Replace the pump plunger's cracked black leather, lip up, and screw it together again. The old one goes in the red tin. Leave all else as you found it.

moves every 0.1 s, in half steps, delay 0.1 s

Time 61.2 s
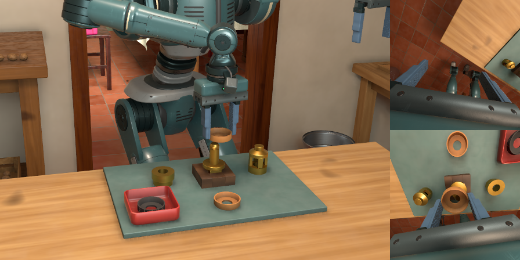C522 R515624541500600499409500459054e442554548 L611579597500600500419499441110e614535671

hold
hold
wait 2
R500504500
R500508500
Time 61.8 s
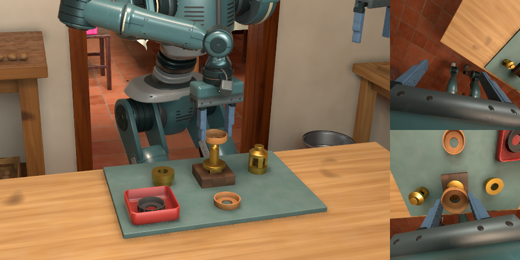C522 R513625541500600500409500459054e440555549 L611579597500600500419500441110e614535671

R500512500
R500514500
R500522500
R500530500
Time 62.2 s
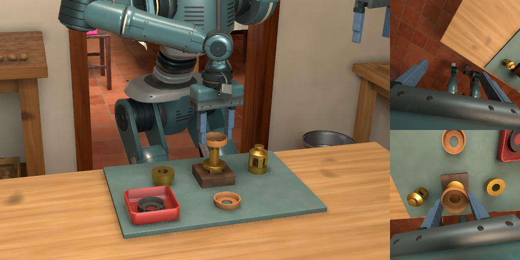C522 R513627541500600500409500459054e440555549 L611579597500600500419500441110e614535671

R500538500
R500542500
R500536500
R500528500
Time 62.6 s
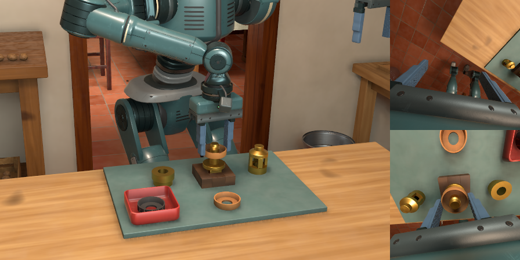C522 R513635541500600500409500459054e441559548 L611579597500600500419500441110e614535671

R500518500
R500510500
hold
hold
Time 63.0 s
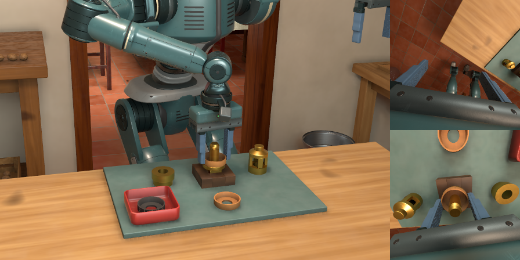C522 R513639542500600500409500459054e442561548 L611579597500600500419500441110e614535671

hold
R500502500500500500516
hold
hold
hold
